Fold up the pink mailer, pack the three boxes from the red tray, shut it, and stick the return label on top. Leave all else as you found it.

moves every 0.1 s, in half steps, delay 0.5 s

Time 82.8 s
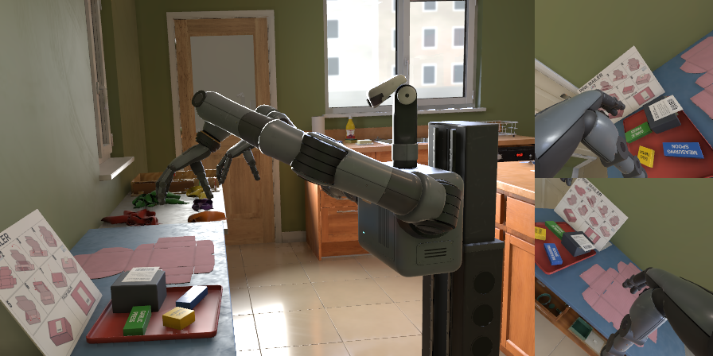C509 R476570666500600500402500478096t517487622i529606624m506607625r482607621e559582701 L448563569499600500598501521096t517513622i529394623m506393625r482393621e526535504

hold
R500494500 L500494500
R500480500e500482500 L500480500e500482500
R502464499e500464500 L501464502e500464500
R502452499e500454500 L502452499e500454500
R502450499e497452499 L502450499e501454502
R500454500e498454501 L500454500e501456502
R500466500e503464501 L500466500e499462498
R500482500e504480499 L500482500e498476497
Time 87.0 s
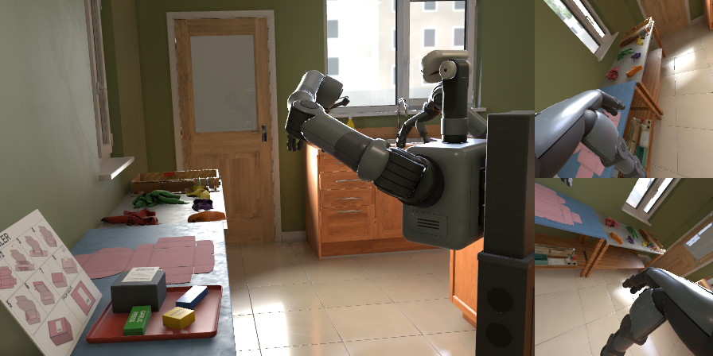C509 R641556721500600500431500572096t517487622i529606623m506607625r482607621e716568665 L544548695499600500568501427096t517513622i529394623m506393625r482393621e529520597

R497498499 L497500499 B495501474
L497500499 B497501483
R496500501 L494500499 B498501491
B501501497
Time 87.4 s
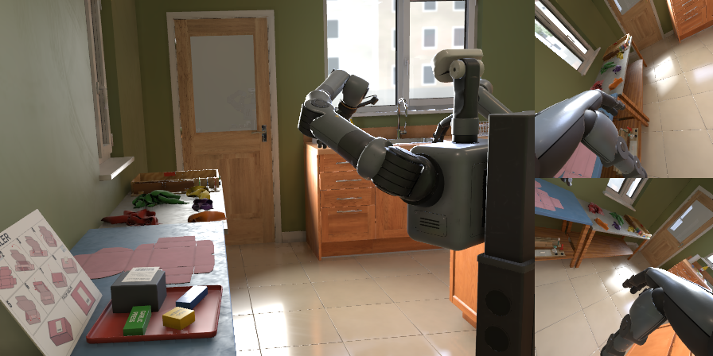C509 R668556713500600500443500582096t517487622i529606623m506607625r482607621e732568647 L568548703499600501556501417096t517513622i529394623m506393625r482393621e537520608

B506501499
B512501499
B519501498
B526500496
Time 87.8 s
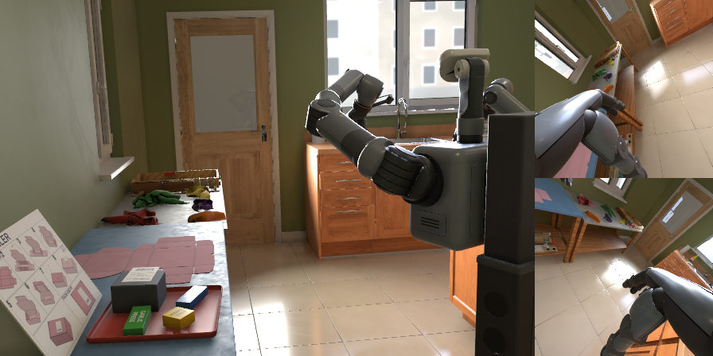C509 R679555709500600500449500586096t517487622i529606623m506607625r482607621e737568640 L578548705499600501550501414096t517513622i529394623m506393625r482393621e540520611

B532500493
B537500493
B543500494
B548500493
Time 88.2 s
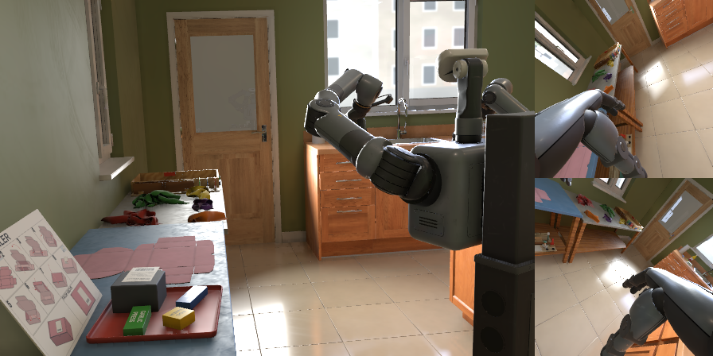C509 R676555711500600500449500586096t517487622i529606623m506607625r482607621e734568645 L575548707500600501551501414096t517513622i529394623m506393625r482393621e537520615

B553499493
B557499493
B562499495
B565499496
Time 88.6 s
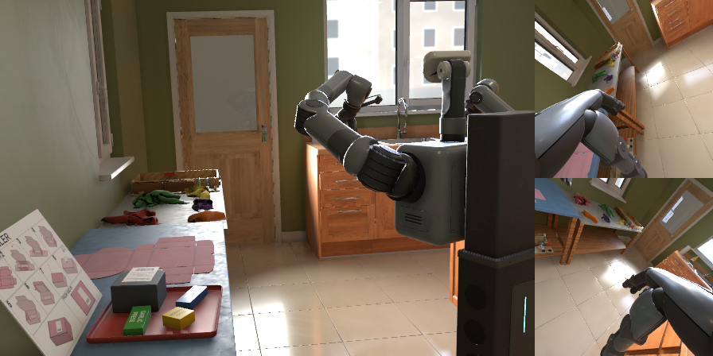C509 R669555724500600500449500586096t517487622i529606623m506607625r482607621e726568659 L568548720500600501551501414096t517513622i529394623m506393625r482393621e529520628

B568499496
B570499496
B572499497
B573499498
